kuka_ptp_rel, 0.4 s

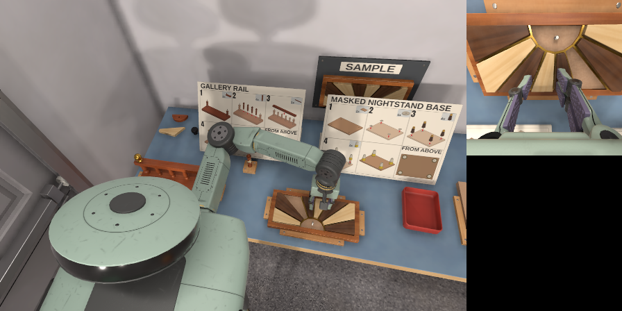R joints 1 101 79 111 75 96 71, 469 -380 48, 0 0 -100, 7 100 0, 46. Torso joints 609. Base. Camera -42 -269 1047, 56 19 -81, 17 -98 -12

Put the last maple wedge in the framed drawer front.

PTP_REL {A1 0.03, A2 0.29, A3 -0.38, A4 -0.19, A5 -0.37, A6 0.28, A7 0.04}
GRIP(55.7)
